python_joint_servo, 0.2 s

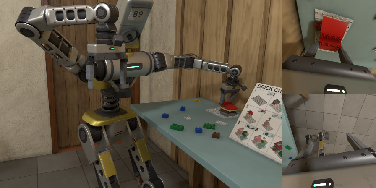R joints -13 129 31 103 -51 92 -151, 369 -321 344, 0 0 -100, 0 -100 0, 110. L joints 111 99 -117 78 -102 95 142, 231 656 87, -26 9 -96, -30 -95 0, 63. Torso joints 349. Base. Camera 1036 -780 497, -72 65 -23, 67 74 1
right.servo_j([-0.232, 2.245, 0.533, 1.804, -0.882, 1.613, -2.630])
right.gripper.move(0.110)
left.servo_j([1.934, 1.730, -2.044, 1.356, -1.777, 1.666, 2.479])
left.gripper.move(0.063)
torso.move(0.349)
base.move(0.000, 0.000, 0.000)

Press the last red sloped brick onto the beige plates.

left.servo_j([1.920, 1.722, -2.064, 1.350, -1.763, 1.634, 2.485])
left.gripper.move(0.053)
base.move(0.000, 0.000, -0.001)
